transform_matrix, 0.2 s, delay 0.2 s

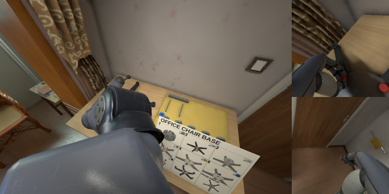R 463 -312 498, 0 0 -100, 100 0 0, 96, tips 15 -12 123, 21 106 124, 4 106 125, -13 107 122, -28 104 102. L 43 765 66, 0 -1 -100, 50 -87 0, 5, tips 15 -37 124, 25 -59 125, 5 -55 125, -10 -43 56, -22 -42 51. Base. Head 72 48. Camera 75 75 735, 21 63 -74, 95 -32 0
right matrix: 0.000 1.000 0.000 0.463 1.000 0.000 0.000 -0.312 0.000 0.000 -1.000 0.498; gripper: 0.096; thumb: 0.015 -0.012 0.123; index: 0.021 0.106 0.124; middle: 0.004 0.106 0.125; ring: -0.013 0.107 0.122; little: -0.028 0.104 0.102
left matrix: 0.866 0.500 -0.003 0.043 0.500 -0.866 -0.007 0.765 -0.006 0.004 -1.000 0.066; gripper: 0.005; thumb: 0.015 -0.037 0.124; index: 0.025 -0.059 0.125; middle: 0.005 -0.055 0.125; ring: -0.010 -0.043 0.056; little: -0.022 -0.042 0.051
base: 0.000 0.000 0.000
head: 1.250 0.838

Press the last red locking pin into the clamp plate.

right matrix: 0.000 1.000 0.000 0.462 1.000 0.000 0.001 -0.312 0.001 0.000 -1.000 0.498
left matrix: 0.865 0.501 -0.003 0.043 0.501 -0.865 -0.005 0.766 -0.005 0.003 -1.000 0.067; gripper: 0.014; thumb: 0.015 -0.032 0.124; index: 0.025 -0.064 0.125; middle: 0.005 -0.060 0.125; ring: -0.011 -0.042 0.057; little: -0.022 -0.042 0.050
